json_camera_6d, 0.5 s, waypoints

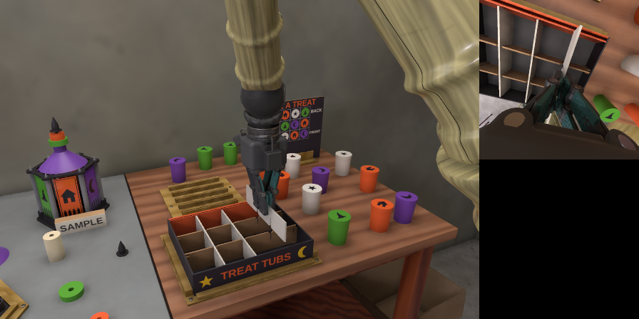R 51 92 784, 3 93 37, 92 -17 35, 2. Base. Camera 1302, -1 -92 -40
{"arm": {"position": [0.051, 0.092, 0.784], "rotation": [-0.390, -0.328, 0.860, 0.920, -0.169, 0.353], "gripper": 0.002}, "base": [0.000, 0.000, 0.000]}

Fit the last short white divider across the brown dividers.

{"arm": {"position": [0.051, 0.101, 0.788], "rotation": [-0.391, -0.328, 0.860, 0.920, -0.169, 0.353], "gripper": 0.000}, "base": [0.000, 0.000, 0.000]}
